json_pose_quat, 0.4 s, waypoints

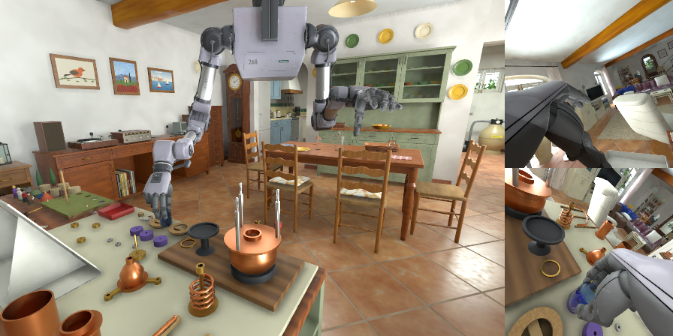R 375 -366 119, -1 2 -100, 100 1 -1, 33, tips 15 23 124, 23 70 125, 5 71 125, -12 43 55, -28 40 51. L 456 248 426, 66 -26 -71, -75 -13 -65, 96, tips 15 12 123, 26 -105 124, 5 -106 125, -16 -106 122, -40 -102 103. Base. Camera 1142 -49 467, -97 -2 -25, -2 100 -1
{"right": {"position": [0.375, -0.366, 0.119], "rotation": [0.009, -0.705, -0.709, -0.005], "gripper": 0.033, "thumb": [0.015, 0.023, 0.124], "index": [0.023, 0.070, 0.125], "middle": [0.005, 0.071, 0.125], "ring": [-0.012, 0.043, 0.055], "little": [-0.028, 0.040, 0.051]}, "left": {"position": [0.456, 0.248, 0.426], "rotation": [0.147, -0.663, 0.643, -0.354], "gripper": 0.096, "thumb": [0.015, 0.012, 0.123], "index": [0.026, -0.105, 0.124], "middle": [0.005, -0.106, 0.125], "ring": [-0.016, -0.106, 0.122], "little": [-0.040, -0.102, 0.103]}, "base": [0.000, 0.000, 0.000]}

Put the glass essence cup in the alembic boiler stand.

{"right": {"position": [0.421, -0.290, 0.109], "rotation": [0.008, -0.787, -0.617, -0.005], "gripper": 0.018, "thumb": [0.016, 0.036, 0.121], "index": [0.022, 0.064, 0.124], "middle": [0.005, 0.065, 0.123], "ring": [-0.012, 0.043, 0.056], "little": [-0.027, 0.039, 0.051]}, "left": {"position": [0.457, 0.249, 0.426], "rotation": [0.146, -0.663, 0.643, -0.354]}}
